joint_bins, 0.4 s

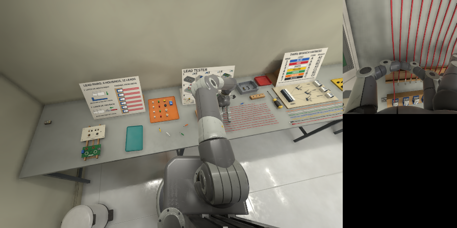R joints -5 89 -51 63 40 71 103, 643 -239 12, -15 -3 -99, -97 -19 16, 0, tips 0 -10 160, 30 125 157, 0 8 162, -30 121 160. Torso joints 910. Base. Camera 9 157 985, 53 0 -85, 1 -100 0

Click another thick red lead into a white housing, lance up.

126 123 128 134 127 128 126 0 128 137 121 128 119 135 128 114 115 128 118 135 128 128 128 128
